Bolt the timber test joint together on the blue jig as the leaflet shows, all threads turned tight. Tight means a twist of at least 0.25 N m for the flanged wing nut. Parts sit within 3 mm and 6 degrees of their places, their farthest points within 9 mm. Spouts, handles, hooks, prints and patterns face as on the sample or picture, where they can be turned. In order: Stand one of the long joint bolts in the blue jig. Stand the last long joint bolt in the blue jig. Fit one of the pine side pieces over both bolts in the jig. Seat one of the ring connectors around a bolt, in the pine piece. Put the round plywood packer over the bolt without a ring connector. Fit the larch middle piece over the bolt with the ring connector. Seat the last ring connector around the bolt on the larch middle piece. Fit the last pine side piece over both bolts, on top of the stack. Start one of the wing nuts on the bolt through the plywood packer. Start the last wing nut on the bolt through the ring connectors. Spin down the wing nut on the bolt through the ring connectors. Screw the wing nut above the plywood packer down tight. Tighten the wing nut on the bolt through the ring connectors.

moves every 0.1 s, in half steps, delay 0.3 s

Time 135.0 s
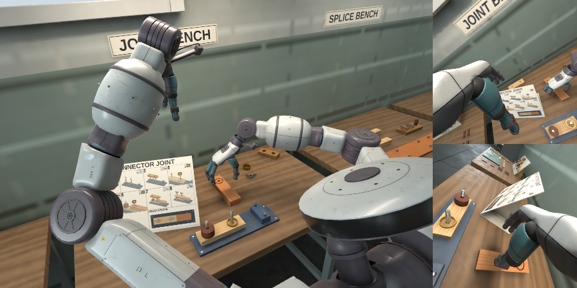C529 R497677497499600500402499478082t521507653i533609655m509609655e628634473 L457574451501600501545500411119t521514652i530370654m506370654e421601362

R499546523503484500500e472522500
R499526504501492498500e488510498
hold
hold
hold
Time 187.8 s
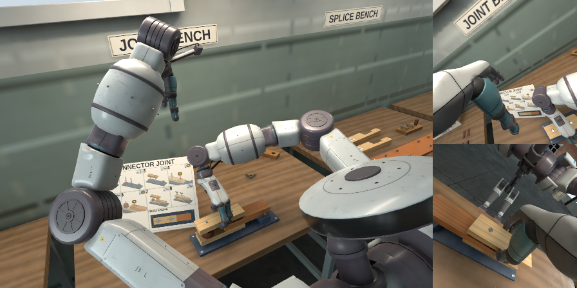C529 R491686444495600495547498412052t522521653i533594655m509594654e583610466 L457574451501600501545500411119t521514652i530370654m506370654e421601362

hold
hold
R500502500e498496499
R500488500e498486496
R500488500
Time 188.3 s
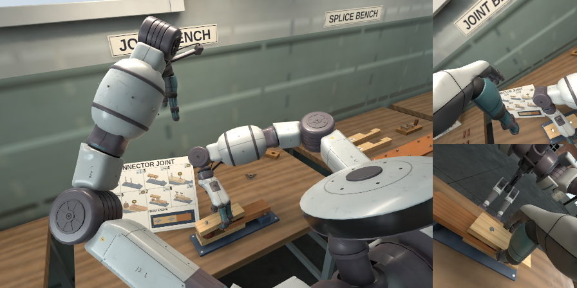C529 R491687444495600494547498412052t522521653i533594654m509593654e583611466 L457574451501600501545500411119t521514652i530370654m506370654e421601362

R500490500
hold
hold
R501504498496500505500
R503508500494500511500
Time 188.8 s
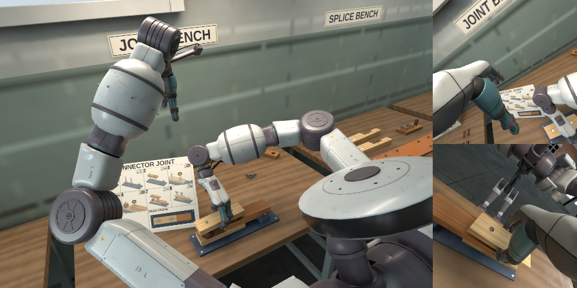C529 R491686444495600494547497412052t522521653i533594655m509594654e583609466 L457574451501600500545500411119t521514652i530370654m506370654e421601362

R504514501494500511500
R503518500
R501520498
R500520500e499508502
R500518500e497504500
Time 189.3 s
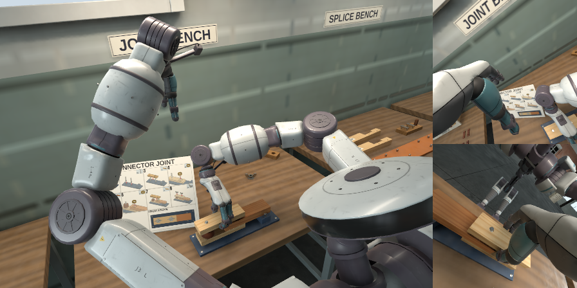C529 R491687444490599491547497412052t522521653i533594655m509594654e587612467 L457574451501600501545500411119t521514652i530370654m506370654e421601362

R500516500
hold
hold
R500510500t502519497i500491499m500491498
R500504500t500506500i500497500m500497500
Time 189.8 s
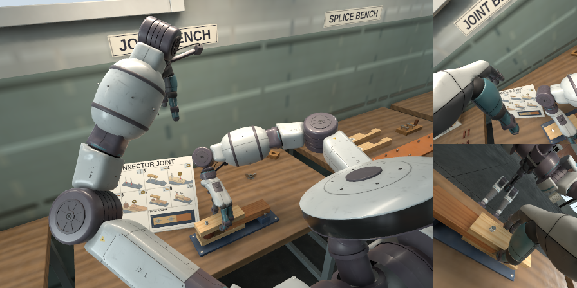C529 R491689444489599491547497412052t521521653i533593654m509594654e587613468 L457574451501600501545500411119t521514652i530370654m506370654e421601362

R500504500t500499500i500501500m500501500
R500502500
Ri500501500m500501500
R500500500t500500499i500501500m500501500
Rt500498500i500503500m500503500
Rt500494500i500507500m500507500
Rt500492500i500508500m500508500
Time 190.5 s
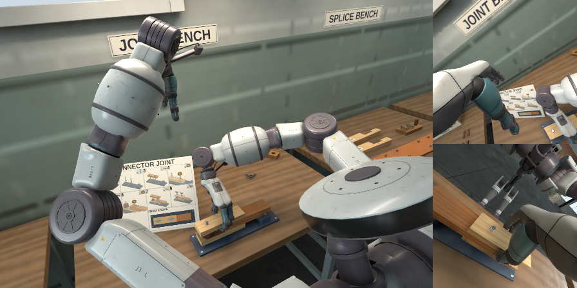C529 R491689444489599491547497412056t521519653i533595655m509595654e587613468 L457574451501600501545500411119t521514652i530370654m506370654e421601362

Rt500495500
hold
R500496500t500505500i501498500m500498500
R500476500t500507500i501494500m500494500
R502452501i500491500m500491500e502472494
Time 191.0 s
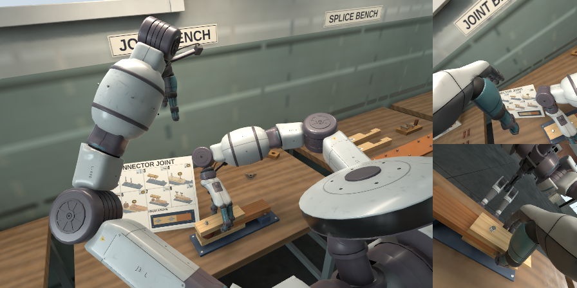C529 R491689444489599491547497412071t521511653i533604655m509604654e587613468 L457574451501600501545500411119t521514652i530370654m506370654e421601362

R512426504501496498500t500505500i500495500m500495500e510454490
R529416508501494498500t500504500i500495500m500495500e525450492
R563440518504492498500e556466501
R594478527504490498500t500503500e578484509
R609506534503488497500t501505500i500497500m500498500e589494511
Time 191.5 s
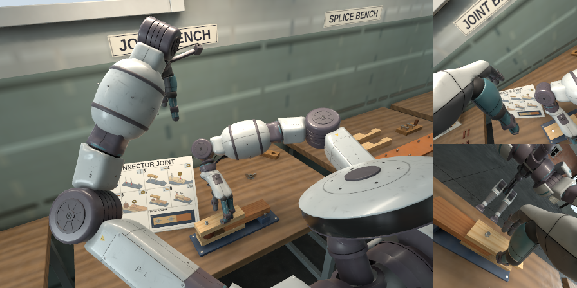C529 R492678444490599491548497412057t521519653i534596655m509596654e588608467 L457574451501600500545500411119t521514652i530370654m506370654e421601362

R610518536503490497500t501500500i500499500m500499500e591500509
R610520533504490495500t500501500i500499500e590502506
R610520533504488495500i500501500e590506504
R610520533504488495500m500501500e587510501
R610522533504490495500e588508497
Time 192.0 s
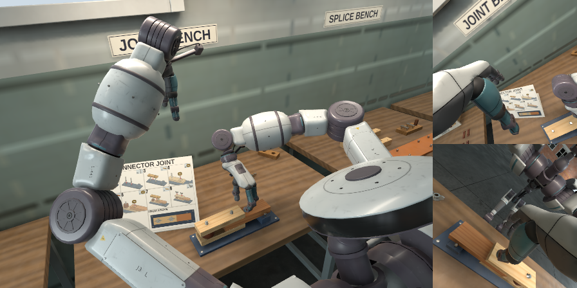C529 R517674452491599494555499417049t522523653i534592655m509593654e607603468 L457574452501600501545500411119t521514652i530370654m506370654e421601362

R610522533504490495500e588512494
R610522533502488494500e587514491
R610522533502488494500e587516488
R610520533504490495500e586510483
R610520533504490495500e586512480
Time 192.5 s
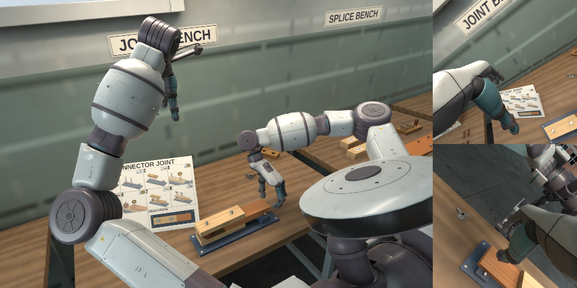C529 R545679460494600496563501423050t521523653i534593655m509594654e631605468 L457574451501600501545500411119t521514652i530370654m506370654e421601362

R608524532504490495500e585520479
R604534531504490495500e576528479
R594546527504490495500e565528481
R565550519502490494500e540522489
R532546511
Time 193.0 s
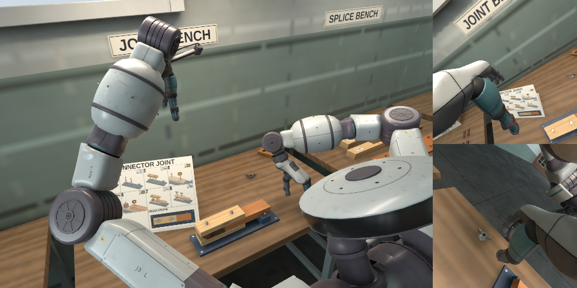C529 R573685468497600499570501429050t521523653i534593655m509594654e654609463 L457574451501600501545500411119t521514652i530370654m506370654e421601362

R510530503
R502512501501498498500
hold
hold
R501512498t500501500i500498500m500499500
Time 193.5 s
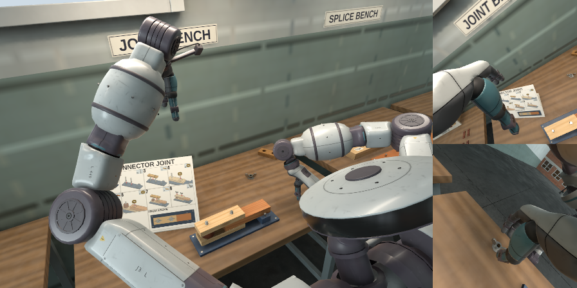C529 R584695472500600500574500433050t521523653i534593655m509594654e664615461 L457574451501600501545500411119t521514652i530370654m506370654e421601362

R501526498t500505500i500495500m500495500
R500538497i500495500
R500538497t500504500i500495500m500495500
R500534497502498501500t500503500m500496500e495506503
R501528498t500505499i500497499
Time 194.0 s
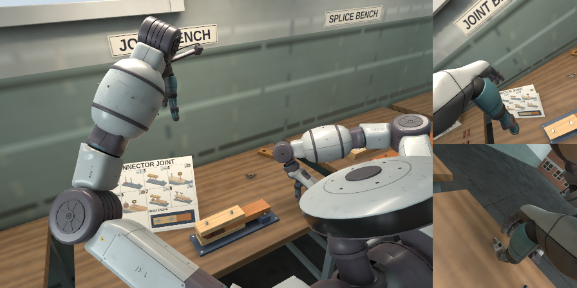C529 R584698471500600500575500433044t522525653i534590655m509591654e664616461 L457574451501600501545500411119t521514652i530370654m506370654e421601362

R500514500t500499500i500499500m500499500
Rt500499500
R500500500t500506499i499497499m500497499
Rt500500501i500501500m500500501
Rt500500501i500501500
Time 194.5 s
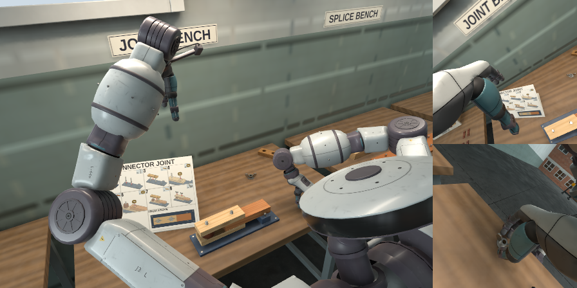C529 R584705471500600501575501434036t522529653i534585654m509586654e663618462 L457574451501600501545500411119t521514652i530370654m506370654e421601362

R500502500m500502501
R500504500
R500506500
R500508500
R500508500
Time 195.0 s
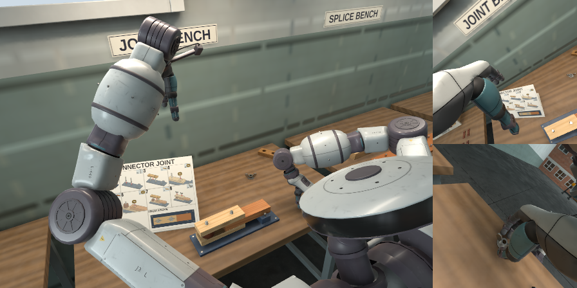C529 R584705471500600501575501434036t521530654i534586654m509586655e663619462 L457574451501600501545500411119t521514652i530370654m506370654e421601362

R500500500
Rt500500499
hold
hold
hold
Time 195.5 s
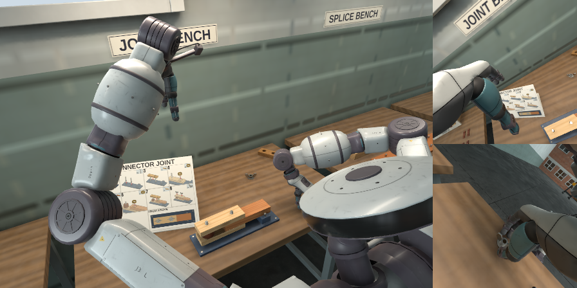C529 R584705471499600501575501434036t522530654i534586654m509587655e663619462 L457574451501600501545500411119t521514652i530370654m506370654e421601362

hold
R500498500t500501500i500498500m500496499
Rt500503500i500496500m500494499
R500498500
Rt499503500i500496500m500496500
Rt499503500i500496500m500496500
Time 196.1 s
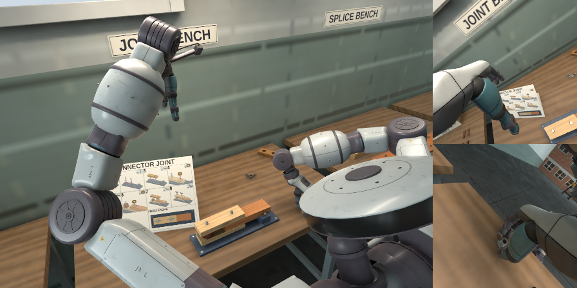C529 R584705471500600501575501434034t522530653i534585654m509585654e663619462 L457574451501600501545500411119t521514652i530370654m506370654e421601362

Ri500496500m500496500
Rt500503500i500496500m500496500
Rt500503500i500496500m500496500
Rt500503500i500496500m500496500
Rt500500501i500496500m500501500
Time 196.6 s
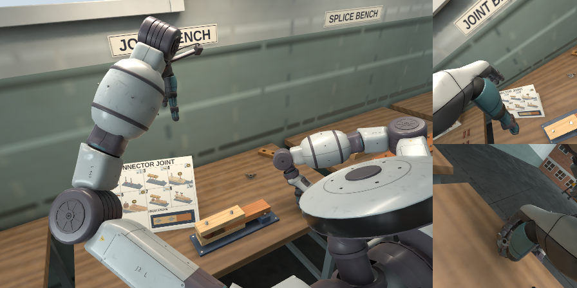C529 R584705471500600501575501434023t521535653i534578654m509578654e663619462 L457574451501600501545500411119t521514652i530370654m506370654e421601362

Rt500498500i500496500m500501500
Ri500495500
R500500500t500499500i500495500
Ri500495500
Rt500502500i500499500
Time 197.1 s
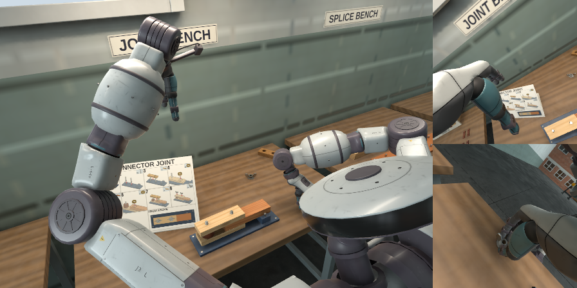C529 R584705471500600501575501434019t521535653i534573655m509576654e663619462 L457574451501600501545500411119t521514652i530370654m506370654e421601362

Rt501506499i499499499m500498499
Rt501508498i499499499m500497499
R498488499500502500500i499497499
R496470499500506500500i499495499m500498500
R484454495500524500500i499494498
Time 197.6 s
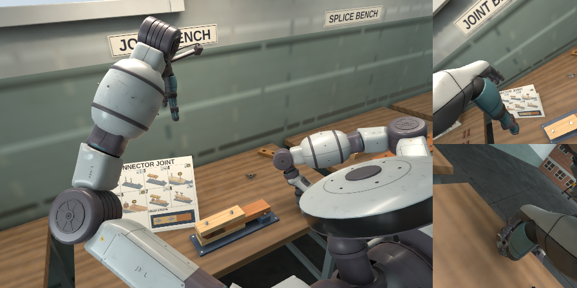C529 R584705471500600501575501434016t521536653i534570655m509575654e663619462 L457574451501600501545500411119t521514652i530370654m506370654e421601362

R468446489500546500500m500499500e494478498
R445446479498558499500t501506499m500498499e486476501
R425446472498562499500t501508499i499494498e475476505
R411452466499564502500t502510498i499493498m500498499e471482507
R407456465499566502500t502511497i499492497m499497499e475480505
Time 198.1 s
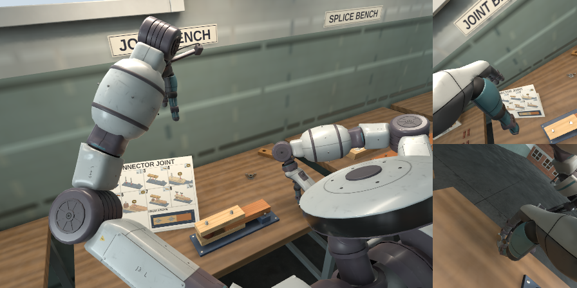C529 R580696469500600501559501419013t521537652i534570655m509573654e663616462 L457574451501600501545500411119t521514652i530370654m506370654e421601362

R410462465499566502500t502512497i498491497e479482504
R410462465499568502500e487480500
R410462465499568502500t503512497i498490497m500496499
R410460465500568503500e496502502
R408462464500568503500e497498500
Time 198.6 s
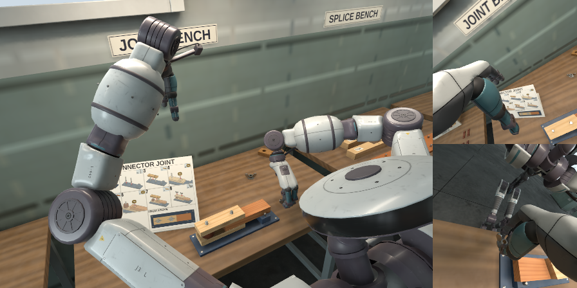C529 R558684461501600501506501400011t520539652i534570655m508571653e656610463 L457574451501600500545500411119t521514652i530370654m506370654e421601362

R407462463499566504500e491484498
R403462465499566504500e484484500
R400464465499566504500e480484502
R401470466500568503500e470468499
R403474467500568503500e464458497
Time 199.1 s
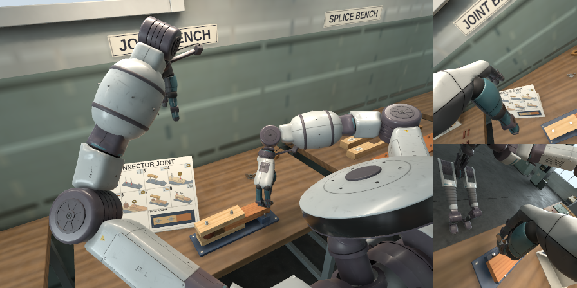C529 R534674452501600500449501414011t520539653i535569655m509571653e653607463 L457574451501600500545500411119t521514652i530370654m506370654e421601362

R405478471500568503500e457448493
R406484473502568504500e447424483
R410490478502566504500e431396467
R414498479502564504500e415376452
R419502483502558501500i497490496e398364435
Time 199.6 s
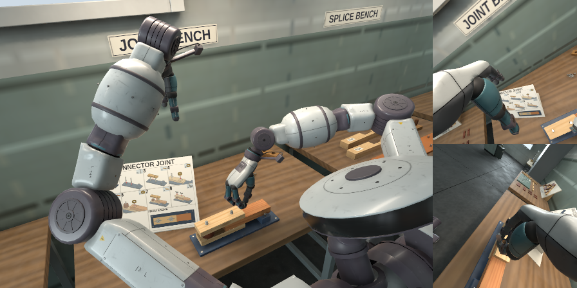C529 R510667444501600499410501457011t520539653i535569655m509571653e643597463 L457574451501600500545500411119t521514652i530370654m506370654e421601362

R421508482503552503500e384368424
R426512486503548503500e385398429
R435518488502546501500e400438449
R449524492502546501500e419472470
R460530496503544503500e435502494
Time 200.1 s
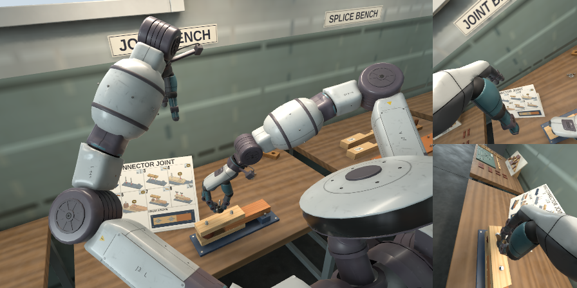C529 R489668439500600499400500507011t520538653i534569655m509570653e620568450 L457574451501600500545500411119t521514652i530370654m506370654e421601362

R474532497503534503500e458528517
R486534499502520501500e478546534
R494526501502510501500e492538529
Rt504511498m500498499
R500502500t504508499i498491497m500499500
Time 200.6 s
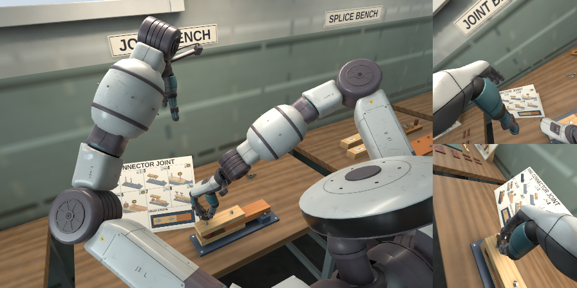C529 R478674437500600499409500541011t520538653i534569655m509570653e601563446 L457574451501600501545500411119t521514652i530370654m506370654e421601362

Rm500499499
Rt503509498
R500500500
hold
R500502500e502514510
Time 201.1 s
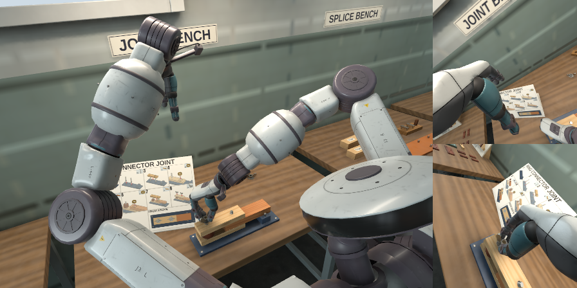C529 R477677437499600500410499543012t521537653i534569655m509570653e600568449 L457574451501600501545500411119t521514652i530370654m506370654e421601362

R500506500e506524518
R500508500e506528521
R500506500e506528521
R500508500e506528521
R501510498e505530519
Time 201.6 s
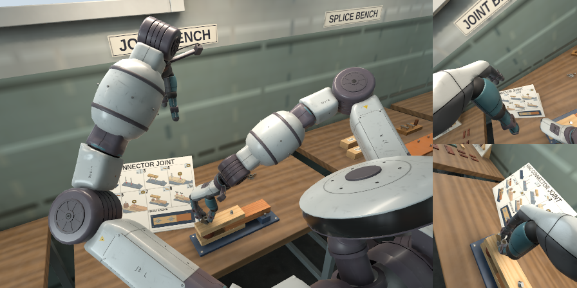C529 R477678437499600500410499543012t521537653i534569655m509570653e601570451 L457574451501600501545500411119t521514652i530370654m506370654e421601362

R501512498e505532519
R500512500e505532519
R500500500t502510497e498498499
Rt502511497
hold
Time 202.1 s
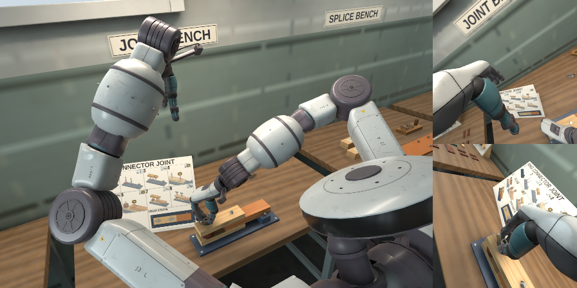C529 R477680437499600500410499543012t521537653i534569655m509570652e602577456 L457574451501600501545500411119t521514652i530370654m506370654e421601362

Rm500499500
hold
hold
Rt502509498m500500501
R500500500500514500500
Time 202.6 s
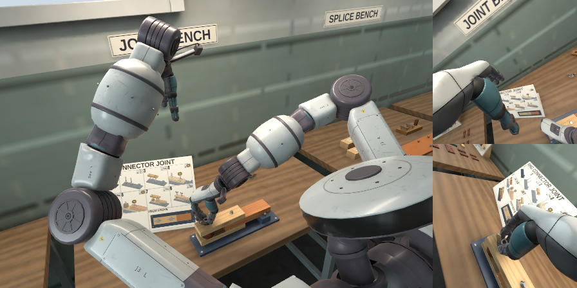C529 R477680437499600500410499543011t521538653i534569655m509570653e602577456 L457574451501600501545500411119t521514652i530370654m506370654e421601362

R502500501500532500500
R502502501501544498500t503510498m500499499
R500502500501546498500
R500502500501546498500t504511498m500498499
R502502501500546500500t504512497i498490496
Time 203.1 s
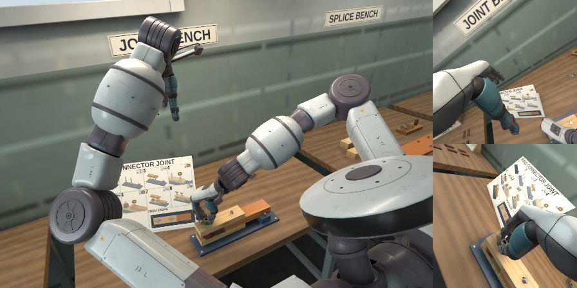C529 R478680438499600500417499556012t520538653i534569655m509571654e601576455 L457574451501600500545500411119t521514652i530370654m506370654e421601362

R502502501500546500500t504513497i498489496m500497499
R502504501501546498500
R502502501500546497500
R500502500500546497500
R502502501501546498500
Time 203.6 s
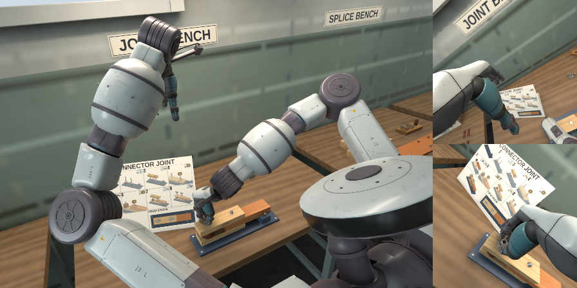C529 R478680438499600500446499584011t520538653i534569655m509571653e591574452 L457574451501600500545500411119t521514652i530370654m506370654e421601362

R503504500501546498500
R503502500501546498500
R501502498500544497500
R500502500500532497500
hold
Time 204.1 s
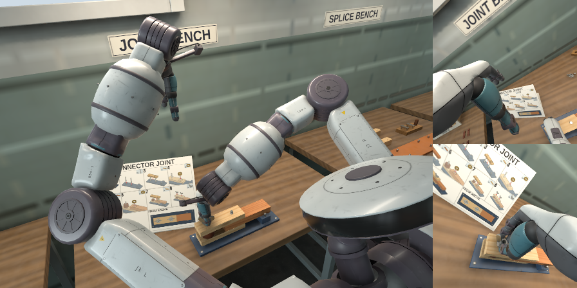C529 R478680438499600500485499599011t520538653i535569655m509571653e580573448 L457574451501600500545500411119t521514652i530370654m506370654e421601362

R502502501
hold
R500500500500500500500
R500498500e502508507
Rt505514496e507514513
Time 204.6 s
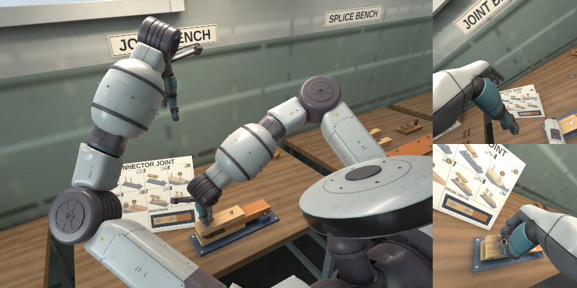C529 R478680438500600501503499600011t521538653i535569655m509570653e573573445 L457574451501600501545500411119t521514652i530370654m506370654e421601362

R502498501t504510497i497491496m500499499
Rt504509498
Rt504511497i497490496
Rt504512497m500498499
R500498500500498500500t504514496i498489496
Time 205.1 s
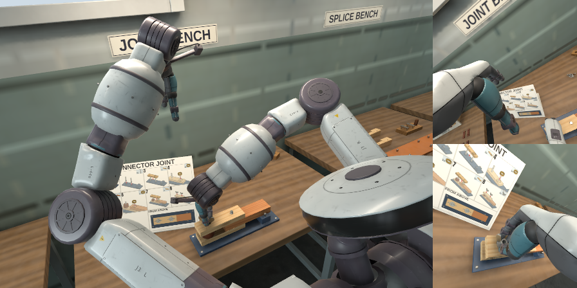C529 R478680438500600501503499600012t521538653i534569655m509571653e574575447 L457574451501600500545500411119t521514652i530370654m506370654e421601362

R500496500500488500500e516518518
R500496500498476499500e534536538
R502496501497460500500i497488495e553564559
R502494501499446502500e565560556
R502494501499438502500
R502492501499434502500
